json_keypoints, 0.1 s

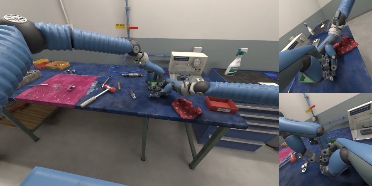R 732 -5 37, -7 79 -62, 100 8 0, 8, tips 27 50 198, 29 97 200, 11 72 101, -18 68 90. L 730 6 82, 1 2 -100, -48 88 1, 2, tips 26 -58 197, 42 -88 200, 10 -85 198, -19 -69 90. Camera 108 13 491, 80 13 -59, 16 -99 0
{"right": {"points": [740.3, -99.7, 111.1, 718.4, -6.7, 37.3, 746.2, -4.3, 37.3], "thumb": [26.7, 50.2, 198.1], "index": [29.0, 96.5, 199.8], "middle": [11.1, 71.6, 101.1], "ring": [-18.5, 68.4, 90.3]}, "left": {"points": [728.6, 3.5, 201.7, 724.8, 15.4, 81.8, 735.3, -4.0, 81.6], "thumb": [25.8, -58.3, 197.2], "index": [42.2, -87.8, 199.9], "middle": [9.8, -84.6, 198.3], "ring": [-19.3, -68.9, 90.0]}}

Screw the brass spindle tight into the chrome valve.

{"right": {"points": [740.3, -97.8, 109.4, 722.0, -4.6, 35.5, 741.9, -2.8, 35.4], "thumb": [27.1, 68.3, 193.1], "index": [32.3, 78.5, 194.0], "middle": [11.1, 71.7, 101.1], "ring": [-18.4, 67.6, 90.6]}, "left": {"points": [728.6, 5.0, 200.1, 727.1, 15.0, 80.1, 730.0, -4.8, 80.1], "thumb": [26.7, -69.9, 193.0], "index": [39.7, -79.3, 196.9], "middle": [10.5, -82.1, 196.0], "ring": [-18.8, -68.4, 90.5]}}
